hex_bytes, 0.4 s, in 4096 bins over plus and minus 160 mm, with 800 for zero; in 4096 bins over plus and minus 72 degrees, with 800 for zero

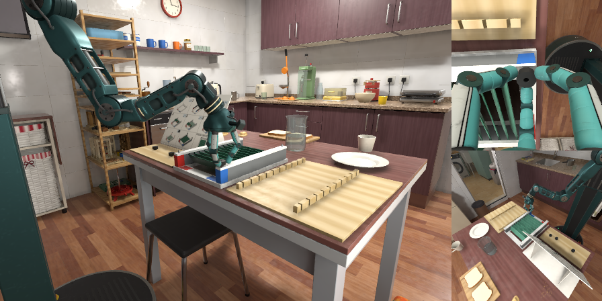R -21 233 749, 0 100 0, -98 0 -19, 26, tips 0 -23 152, 18 11 152, -17 10 152. Base. Camera 322, -1 26 97, 100 2 0

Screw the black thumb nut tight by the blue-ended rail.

8047FC8017FA8012EBD30800800800800800800800800800800800800
